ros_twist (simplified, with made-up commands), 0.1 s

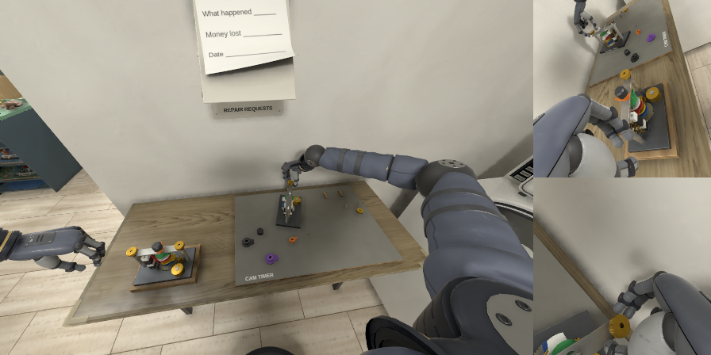R 636 -332 988, -1 -1 -100, 100 7 -1, 34, tips 15 23 124, 24 71 125, 6 72 125, -10 40 65, -22 40 58. L 482 329 1044, 1 -7 -100, -20 98 -7, 18, tips 15 -30 124, 24 -63 126, 6 -63 125, -10 -40 66, -21 -39 60. Base. Camera 129 -30 1509, 71 -27 -65, -35 -94 0

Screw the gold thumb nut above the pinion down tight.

right_twist: {linear: {x: 0.010, y: -0.003, z: 0.004}, angular: {x: 0.02, y: -0.03, z: 1.29}}
right_gripper: {position: 0.034}
right_thumb: {thumb_x: 0.000, thumb_y: 0.000, thumb_z: 0.000}
right_index: {index_x: 0.000, index_y: 0.000, index_z: 0.000}
right_middle: {middle_x: 0.000, middle_y: 0.000, middle_z: 0.000}
right_ring: {ring_x: 0.000, ring_y: 0.000, ring_z: 0.000}
right_little: {little_x: 0.000, little_y: 0.000, little_z: 0.000}
left_twist: {linear: {x: 0.000, y: 0.000, z: 0.000}, angular: {x: 0.00, y: 0.00, z: 0.00}}
left_gripper: {position: 0.018}
left_thumb: {thumb_x: 0.000, thumb_y: 0.000, thumb_z: 0.000}
left_index: {index_x: 0.000, index_y: 0.000, index_z: 0.000}
left_middle: {middle_x: 0.000, middle_y: 0.000, middle_z: 0.000}
left_ring: {ring_x: 0.000, ring_y: 0.000, ring_z: 0.000}
left_little: {little_x: 0.000, little_y: 0.000, little_z: 0.000}
cmd_vel: {linear: {x: 0.000, y: 0.000}, angular: {z: 0.00}}
